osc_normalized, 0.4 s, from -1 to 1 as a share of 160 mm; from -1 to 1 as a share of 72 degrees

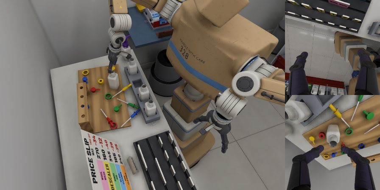R 367 -315 1035, 13 -17 -98, 79 62 0, 44, tips 0 -31 146, 0 30 146. L 283 293 1136, 0 0 -100, 0 -100 0, 126, tips 0 75 146, 0 -74 147. Base. Camera 680 399 1876, -33 -46 -83, -81 59 0

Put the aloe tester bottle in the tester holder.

[0.013, -0.009, -0.107, -0.001, 0.001, 0.020, 0.42, 0.000, 0.026, 0.000, 0.000, -0.026, 0.000, 0.000, 0.000, 0.000, 0.000, 0.000, 0.000, -1.00, 0.000, 0.000, 0.000, 0.000, 0.000, 0.000, 0.000, 0.000, 0.000]
